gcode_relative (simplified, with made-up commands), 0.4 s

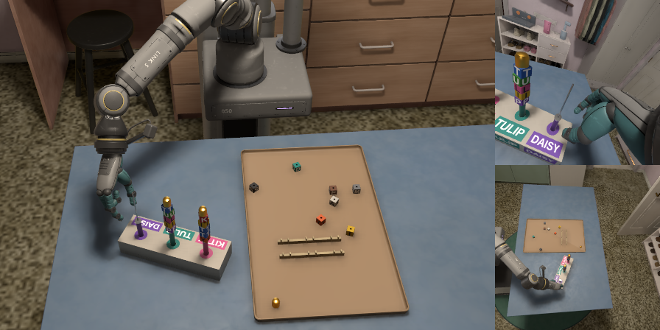R 593 -266 951, 20 31 -93, 85 -52 1, 20, tips 12 17 105, 12 62 105, 5 36 62. Base. Camera 1371 -81 1852, -70 5 -71, 8 100 0

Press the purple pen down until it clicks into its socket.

G91 G1 X-0.2 Y0.0 Z-0.2 A-0.4 B0.4 C0.5 S19.8
